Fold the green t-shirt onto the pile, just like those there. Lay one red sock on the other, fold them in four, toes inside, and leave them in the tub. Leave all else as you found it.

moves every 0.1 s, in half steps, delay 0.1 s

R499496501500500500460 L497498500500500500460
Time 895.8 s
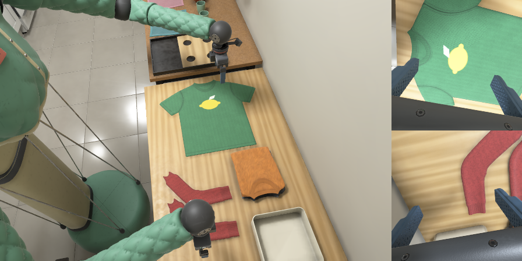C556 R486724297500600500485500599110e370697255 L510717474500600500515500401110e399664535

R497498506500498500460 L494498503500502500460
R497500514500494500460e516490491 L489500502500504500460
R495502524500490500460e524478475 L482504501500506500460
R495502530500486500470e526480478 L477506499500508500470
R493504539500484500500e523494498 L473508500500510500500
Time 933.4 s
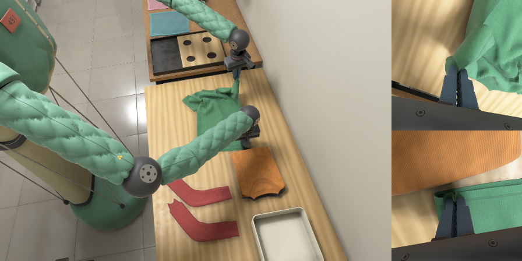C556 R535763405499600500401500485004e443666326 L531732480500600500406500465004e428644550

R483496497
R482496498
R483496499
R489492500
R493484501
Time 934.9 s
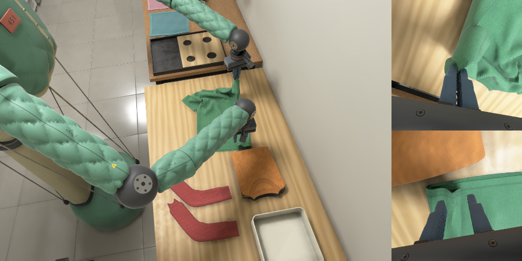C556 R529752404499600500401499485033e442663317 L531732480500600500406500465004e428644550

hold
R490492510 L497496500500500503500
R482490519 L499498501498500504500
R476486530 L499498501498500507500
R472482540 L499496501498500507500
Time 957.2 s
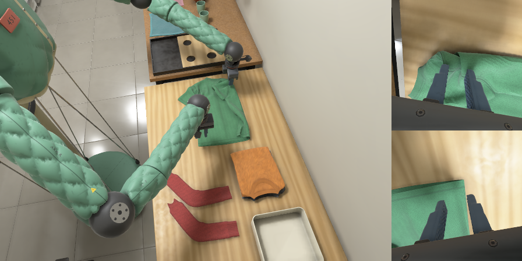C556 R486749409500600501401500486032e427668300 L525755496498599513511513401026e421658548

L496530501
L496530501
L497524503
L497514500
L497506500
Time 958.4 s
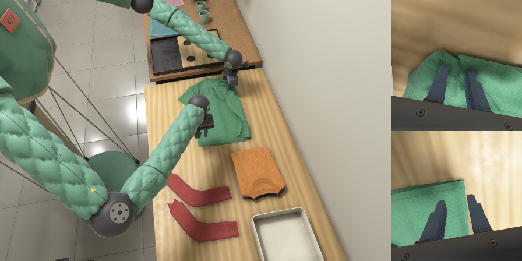C556 R486749409500600501401500486032e427668300 L525763496498599515514515402026e421661543

L497474506490500498500
L497478514487498498500
L495486518482500498500
L494496520479500498500
L494500520480500496500
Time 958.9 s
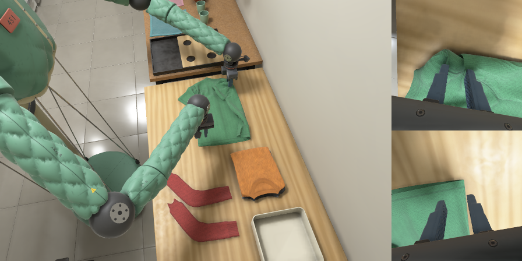C556 R486749409500600501401500486032e427668300 L525758498499600502515502401026e416661551

L495510510486500497500
L500518506490500498500e505508482
L499522499494500500500
L499516499496500498500
L496508498
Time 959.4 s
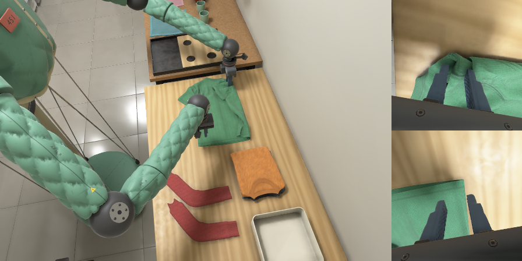C556 R486749409500600501401500486032e427668300 L525762500501600492515492401026e414662552

hold
hold
hold
L497498503500500500497
L498498504
L497498506
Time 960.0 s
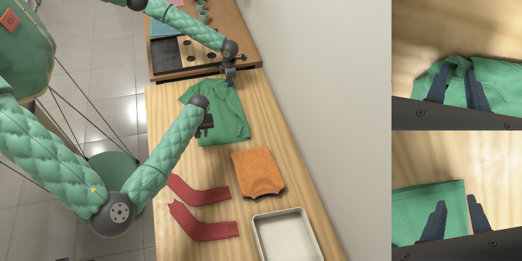C556 R486749409500600501401500486032e427668300 L524763500501600491515491401026e414663552

L497496506
L497496506
L497498506
L497498506500500500497
hold
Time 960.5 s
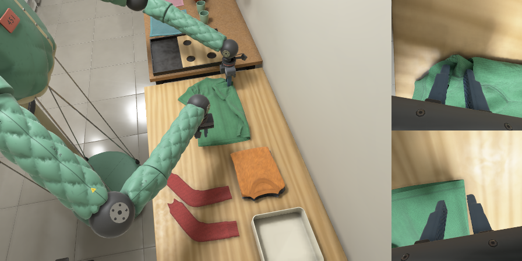C556 R486749409500600501401500486032e427668300 L524763502501600491515491401023e413663553

L499496501500500500497
hold
L497496500500500500497
hold
L499498501500500500497
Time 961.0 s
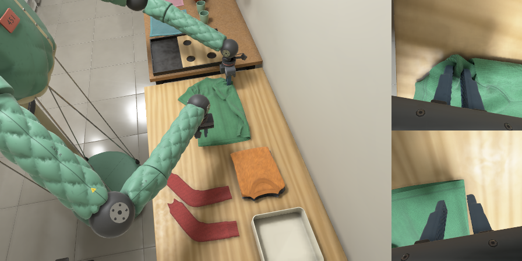C556 R486749409500600501401500486032e427668300 L524763502501600491515491401014e413663553

hold
L497496500500500500497
hold
L498492504499500499497
L498488507
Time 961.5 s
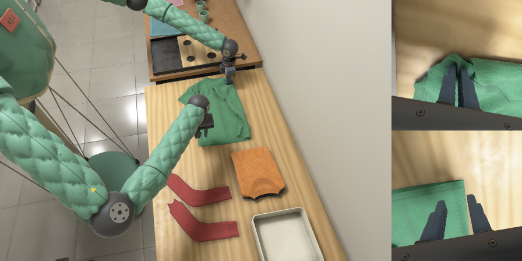C556 R486749409500600501401500486032e427668300 L524763502501600491515491401006e413663553

L497482511496500498500
L497478514493500498500
L495484518492500500500
L492492521490500498507
L492496521490500498500
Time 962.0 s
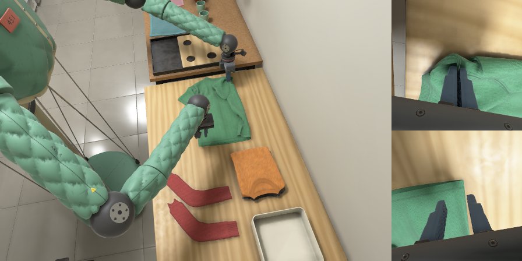C556 R486749409500600501401500486032e427668300 L524760505502599486514486402003e411662557

L491496522489500500500
L491498525489500500500
L491498525490500498500
L492496518492500497500
L494496511
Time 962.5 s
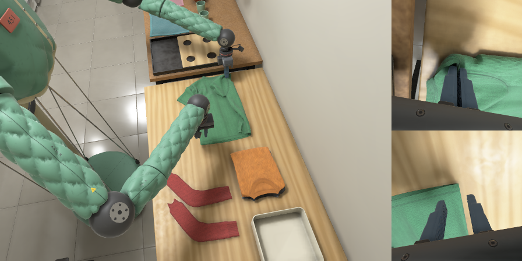C556 R486749409500600501401500486032e427668300 L522760512503597477514476404003e406663561

L495498507497500500500
hold
hold
L497496500
hold
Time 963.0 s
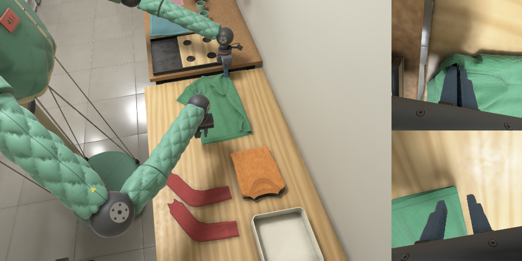C556 R486749410500600501401500486032e427668300 L521760513504597474514474405003e404664562

hold
L497496500
hold
L497496500
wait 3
L501502504500500500527
L504506507
L504504504
L503498503
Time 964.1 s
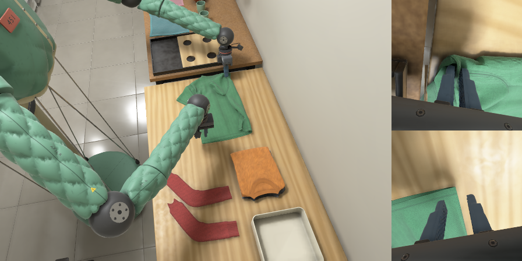C556 R486749410500600500401500486032e427668300 L522761514503596474514474405020e405664562

L501484504
L497472503501500499500e514488498
L494468500504502499500
L492468497507508499500
L488462490511514500500
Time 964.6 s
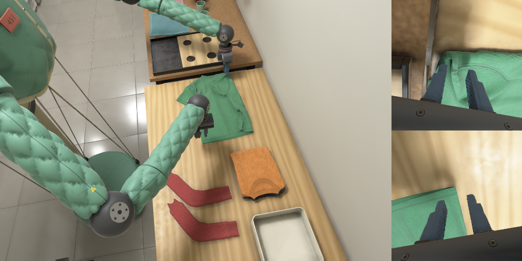C556 R486749410500600500401500486032e427668300 L522756515504597476513476404030e405661564

L482452487516516499500
L476446486518520499500
L471444486518524499500
L467446482513528499500
L462450483508532500500
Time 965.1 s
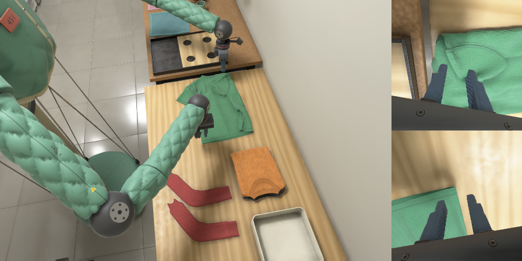C556 R486749410500600501401500486032e427668300 L516744511502599490494490401030e405655570

L460454486506532500500e504476516
L457456483506532500500
L452460484506532500500
L451462483506532500500
L450468487506530500500
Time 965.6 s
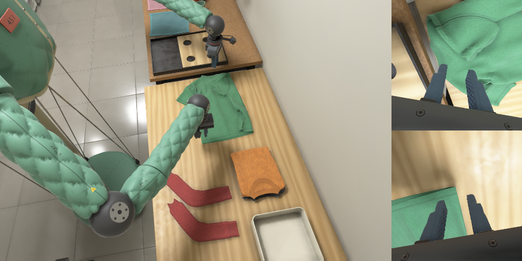C556 R486749410500600500401500486032e427668300 L504732507500600497462497407030e402647579

L454474485506526500500
L464482490503518500500
L475488493503512500500
L486494497
L494496497500502500500
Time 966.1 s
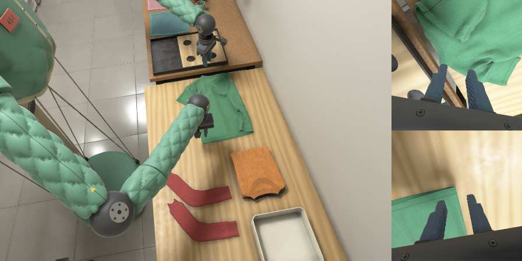C556 R486749410500600500401500486032e427668300 L496728505500600500448500414030e399645582

hold
hold
hold
R499498501500500500496 L488502492
R500500503 L475510482
R501502504 L461520473
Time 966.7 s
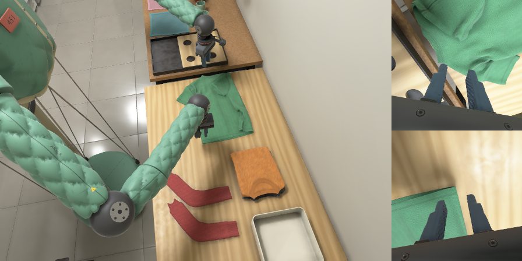C556 R486749410499600500401500486031e427668300 L494729503500600500448500415030e399646582

R503502503 L449526465e498518491
R504504504 L439532458
R504504504 L437534455
R503504506 L435536454
R503504506 L438534454
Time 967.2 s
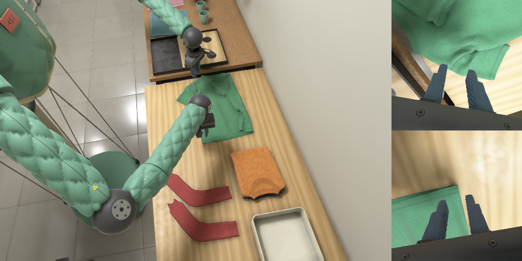C556 R488750411499600500401500486028e427669302 L480737493500600500448500415030e395650582

R504506507 L437536455
R504504507e512500519 L437534455
R504504504 L439532458
R503504503 L446528463
R500504503 L455524469e501518486
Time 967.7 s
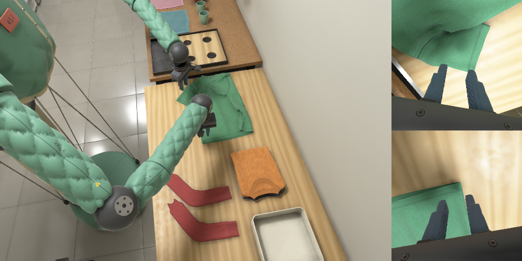C556 R489752413499600500401500486028e429669305 L464747482500600500448500415030e390658579

R501500501 L471514478
R501498501 L485506490
hold
L497498500
hold
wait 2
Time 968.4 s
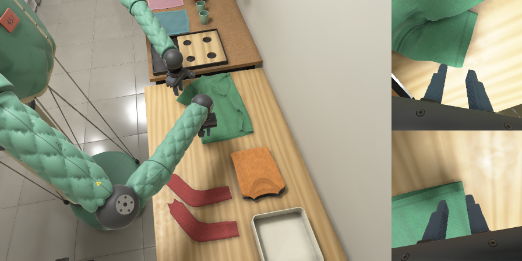C556 R489753413499600500401500486028e429670305 L459750478500600500448500415030e389661578

R499502499 L499504501500502500500
R499508499 L500514503500504500500
R500516500 L501522501500504500500
R500522500 L501528501500504500500
R500526500 L500532500500506500500
R499526501 L499532501500506500500
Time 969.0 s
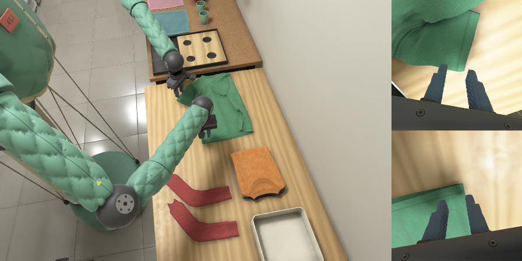C556 R490757413499600500401499486028e429671307 L459755478500600500446500416030e389662577

R497526500 L497530500
R499526499 L499530499
R499522499 L499524499
R499514499 L497516500
R497506500 L499508501
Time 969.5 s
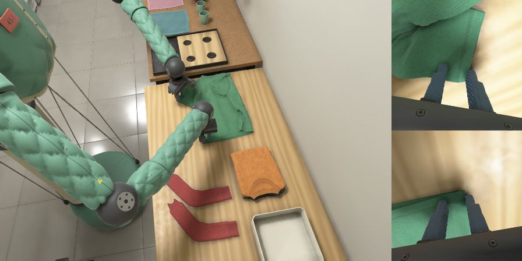C556 R490764414499600500401499486028e427674309 L459764478500600500443499418030e389666574

hold
hold
hold
R497502500500500500497 L497500500500500500497
R497502500500500500496
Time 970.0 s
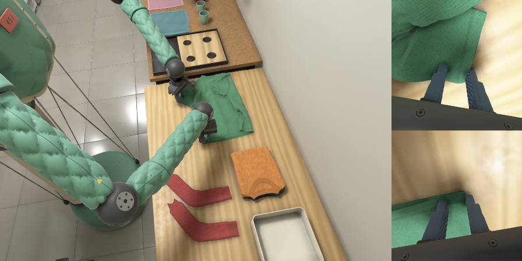C556 R490765414500600500401500486028e427674309 L459765479500600500443499418030e389666574

R497502500500500500508
R497502500500500503497
L497500500500500500497
hold
R497502500500500500497 L499500501500500500497
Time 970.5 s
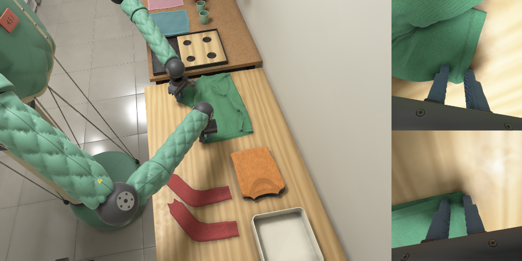C556 R490765414500600500401500486021e427674309 L459765479500600499443499418024e389666574

hold
R496502498500500500497 L499500499501500499497
hold
R496502498500500500497 L497500500500500500497
hold
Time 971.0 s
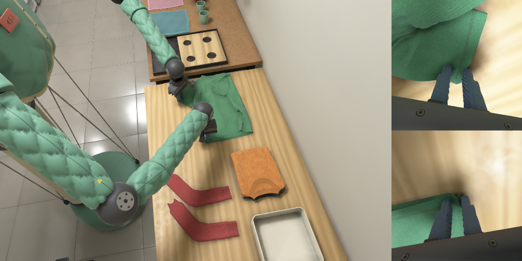C556 R490765414500600500401500486013e427674309 L459765479500600500443500418016e389666574

R497502500500500503497 L497500500500500500497
hold
R496502498500500500497 L497500500500500500497
hold
R496502498500500500497 L497500500500500500497
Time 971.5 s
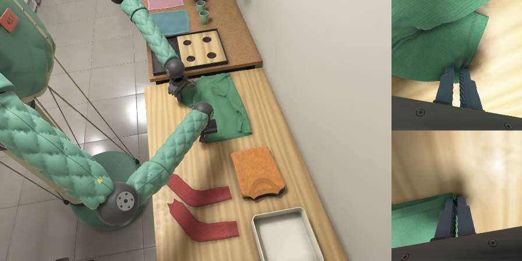C556 R490765413500600500401500486005e427674309 L459765479500600500443500418011e389666574

hold
L499500501500500500497
R497502500
hold
R497502500500500503508
hold
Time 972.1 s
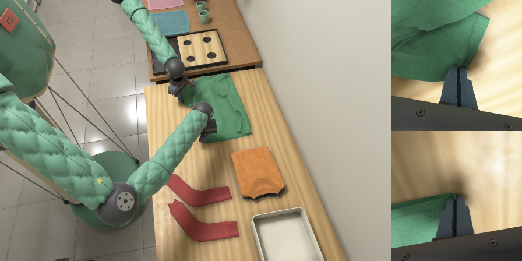C556 R490765414500600500401500486003e427674309 L459765479500600499443500418002e389666574

R497502500500500500500 L499500499500498500508
R497502500500500500508
hold
hold
hold
R497500500500500500504 L496496504500504500504
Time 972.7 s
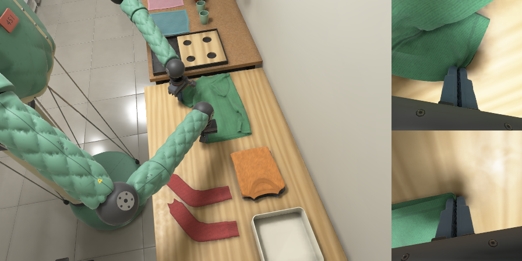C556 R490765414500600500401500486004e427674309 L459765479500600499444499417003e389666574

R499498499 L493490510500506500500
R500494500 L491482514500506500500
R501490501 L491476517500508500500
R504488502 L492472518500512500500
R506486500 L494470520501514501500e508474514
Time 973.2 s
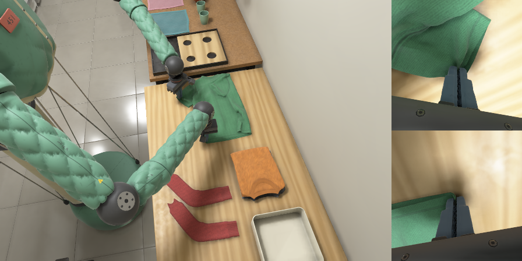C556 R490764414499600500401499486003e428674309 L458762481500600499439499420002e387664577

R506484500500500503500 L499464520501518501500
R508482500498498507500 L506460519501522504500
R511484503498498510500 L519460521501526507500
R514484503500500511500 L536458521501528507500
R515484502498500513500 L545462519502528509500
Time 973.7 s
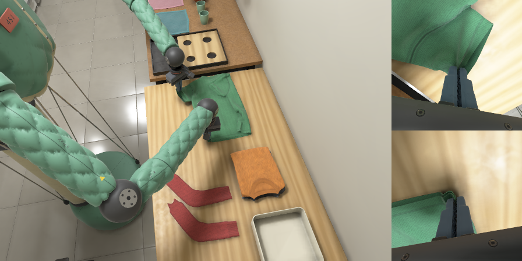C556 R493761414495600499401495485003e430672311 L460753487497600500426498433002e389656582

R515484502498500513500 L546468515502528509500
R514486501498500513500 L549472512501528510500
R515488502498500513500 L548478508501528513500
R515488502498500513500 L551482508501528513500
R515490502498500513500 L553484511501528513500e557484461
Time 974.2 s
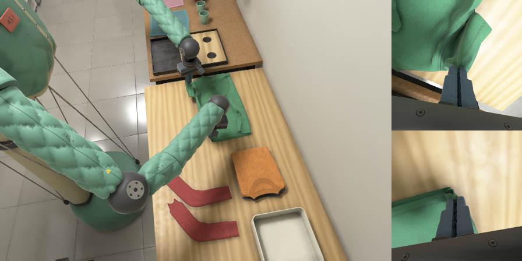C556 R498757415483599498403483485003e435671317 L473745491488599503411490455002e400649579

R515492502498500513500 L553486511501528513500e557486458
R515492502498500513500 L553488511499528514500e556490454
R515494502498500513500 L549492509499528514500
R515496502498500513500 L551496508499528514500
R513500502498500513500 L551504508498526515500
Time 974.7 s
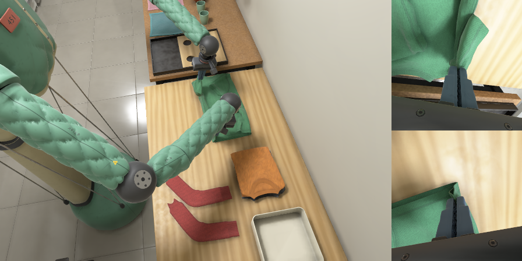C556 R503756416470595496406469486003e440669326 L489743494475596508404476482002e415645567

R514500501498500513500 L551510508498526518500
R515502502498500513500 L551516508498526518500
R515504502498500513500 L549518506498526515500
R513506502497500514500 L546520506498526515500
R513506502497500514500 L545522507497526517500
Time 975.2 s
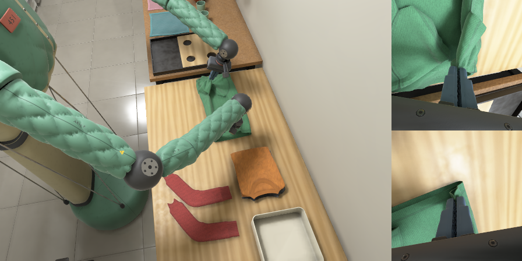C556 R507757416459591495410459486003e443669333 L502747496463592513408462504002e424646554

R511506500497500511500 L542522507498522515500
R510504502498500510500 L537522504498518513500
R507504502498500510500 L530520503497516511500
R504504502500500508500 L523520504495514510500
R503506500498500507500 L520518504497512508500
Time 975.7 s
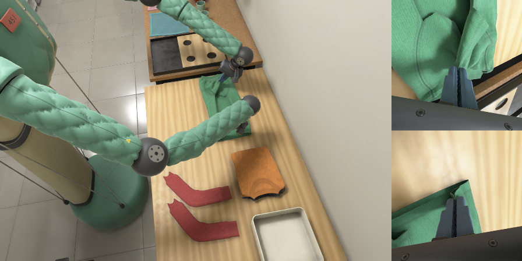C556 R511760417449586493415448487003e447669343 L514753498452586518417449522002e434649534

R503504500500500506500 L515516502498510507500
R503502500498500504500 L511510500500508506500
R501500501 L507506502500506503500
R500500503
R499498501500500500500
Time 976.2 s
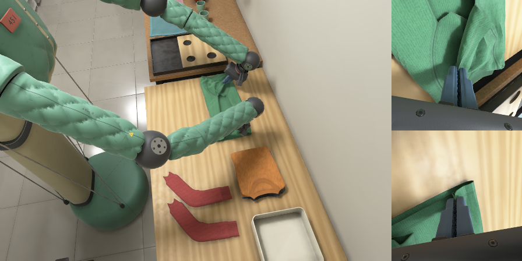C556 R512762417445583492418444488003e448668349 L519758498448583520422444530002e438651519

hold
hold
R497496500
hold
hold
hold
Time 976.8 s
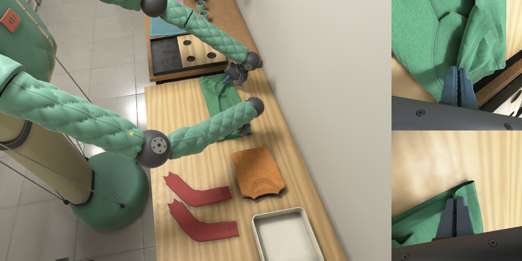C556 R512762417445583492418444488003e448668349 L519758498449583521422445530002e438651519

hold
L498496504
R499496501 L504496507
R501496501 L508496506
R503496500 L508496506
hold
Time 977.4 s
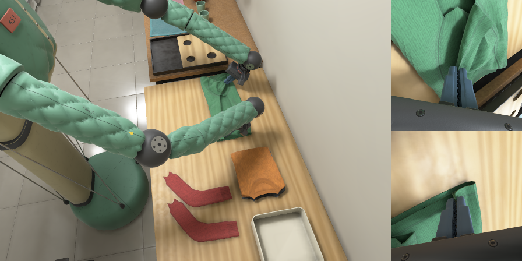C556 R513762417445583492418444488003e448668350 L521758500448583520422445530002e439651516

hold
hold
hold
R499496501500500500521 L493496501500500500522
L497496500499500496500
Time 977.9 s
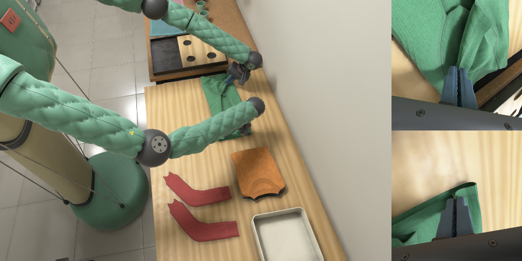C556 R513762417445583492418444488003e448668350 L522759500449583521422445530002e440651514

R501496501 L499494499496500490500
R507494502 L504492499493500487500
R511492503 L509494495492500483500e503496497
R514492503 L514494492492500480500e503494500
R517492503 L519490494491500478500
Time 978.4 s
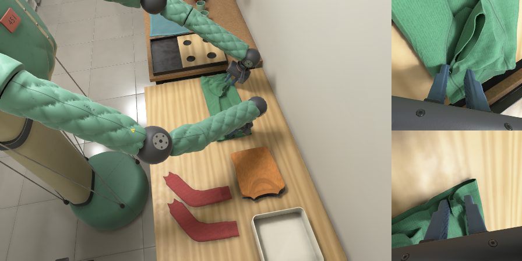C556 R515761418445583492418444488024e449667352 L524758499458589517417455533024e438649522

R518488505 L517486492491500478500
R517480503 L516480494492500480500
R510474502500500494500 L510474496494498484500
R501470501500500489500e510486496 L503468500496494487500
R496460504502500482500 L497458503496488487500
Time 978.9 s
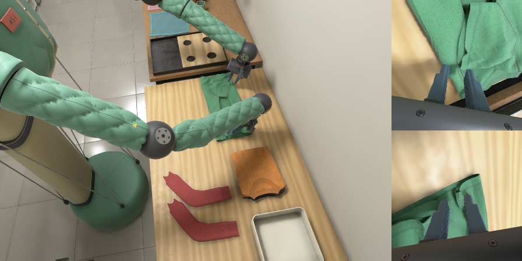C556 R520757419447584492417446488024e451665355 L529754497474596510410473534024e435646534

R494448511505500476500 L497448503498486486500
R491446517505500473500 L497446508496484484500
R489446521505500470500 L494450511496480484500e487484536
R486450529504500472500 L492456518496476484500
R482454536504500475500 L492458521498472489500
